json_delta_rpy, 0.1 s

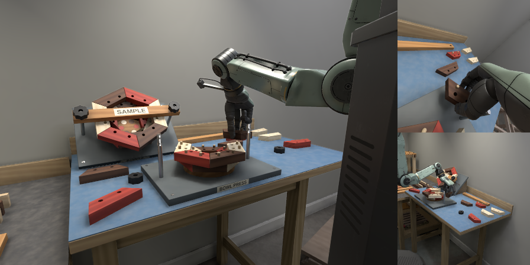R 449 252 107, 0 -1 -100, 92 -40 0, 38, tips 19 27 149, 31 84 150, 9 85 150, -13 50 68. Base. Camera -355 251 281, 96 17 -22, 17 -99 -1

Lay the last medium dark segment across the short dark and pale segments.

{"arm": {"position": {"x": -6.3, "y": 13.2, "z": 2.5}, "rotation": {"roll": 0.2, "pitch": 0.1, "yaw": 5.6}, "grip": 0.20}}
